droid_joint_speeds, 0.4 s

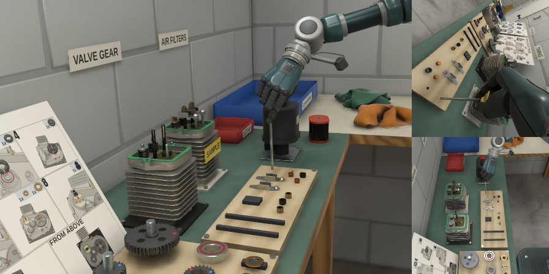R joints 49 86 -64 105 122 -47 -99, 466 -316 969, 42 1 -91, -1 100 1, 0, tips 15 38 124, 16 54 126, 7 43 66, -10 41 59, -21 40 54. Torso joints 756. Base. Camera 176 746 1240, 38 -88 -28, -92 -39 -5

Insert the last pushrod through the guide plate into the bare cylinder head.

[0.25, -0.15, 0.20, 0.15, -0.28, -0.24, 0.60, 1.00, 0.000, 0.000, 0.000, 0.000, 0.000, 0.000, 0.000, 0.000, 0.000, 0.000, 0.000, 0.000, 0.000, 0.000, 0.000, 0.000, 0.000, 0.000, 0.000]
